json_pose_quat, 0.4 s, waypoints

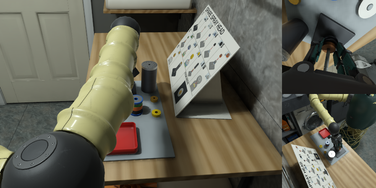R 644 235 73, -8 38 -92, -98 -20 0, 40. Camera 644 -502 540, 8 80 -59, 100 -9 2
{"arm": {"position": [0.644, 0.235, 0.073], "rotation": [0.126, -0.758, 0.621, 0.155], "gripper": 0.040}}

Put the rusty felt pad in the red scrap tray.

{"arm": {"position": [0.644, 0.228, 0.186], "rotation": [0.128, -0.757, 0.622, 0.154], "gripper": 0.034}}
